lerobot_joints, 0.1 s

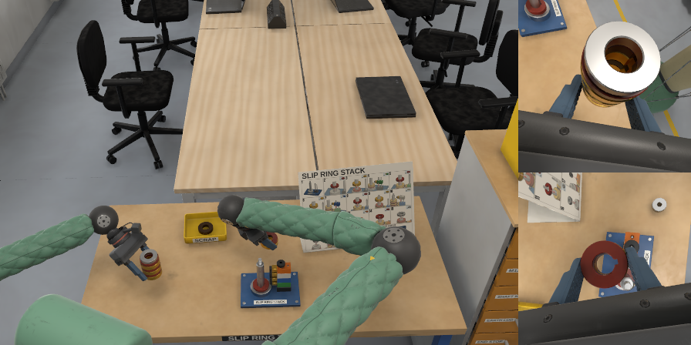R joints 103 53 -110 113 -112 100 133, 749 -361 223, 16 -52 -84, -96 -28 -1, 56. L joints 73 42 -77 109 116 -72 119, 660 14 214, -37 -59 -72, -85 53 1, 56. Torso joints 696. Base. Camera -397 -306 1490, 76 -2 -65, -5 -100 -3
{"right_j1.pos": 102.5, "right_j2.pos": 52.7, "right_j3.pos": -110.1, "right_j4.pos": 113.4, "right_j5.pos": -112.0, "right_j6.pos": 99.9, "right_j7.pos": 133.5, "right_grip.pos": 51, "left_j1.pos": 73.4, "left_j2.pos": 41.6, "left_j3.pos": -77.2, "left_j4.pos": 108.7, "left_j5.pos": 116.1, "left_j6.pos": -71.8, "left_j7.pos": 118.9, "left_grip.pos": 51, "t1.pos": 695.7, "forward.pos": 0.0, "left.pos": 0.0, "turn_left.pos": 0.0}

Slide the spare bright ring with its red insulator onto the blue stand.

{"right_j1.pos": 101.0, "right_j2.pos": 50.2, "right_j3.pos": -108.5, "right_j4.pos": 112.8, "right_j5.pos": -105.4, "right_j6.pos": 105.8, "right_j7.pos": 147.4, "right_grip.pos": 42, "left_j1.pos": 73.5, "left_j2.pos": 41.6, "left_j3.pos": -76.9, "left_j4.pos": 108.7, "left_j5.pos": 116.6, "left_j6.pos": -71.8, "left_j7.pos": 118.8, "left_grip.pos": 38, "t1.pos": 694.7, "forward.pos": 0.0, "left.pos": 0.0, "turn_left.pos": 0.0}
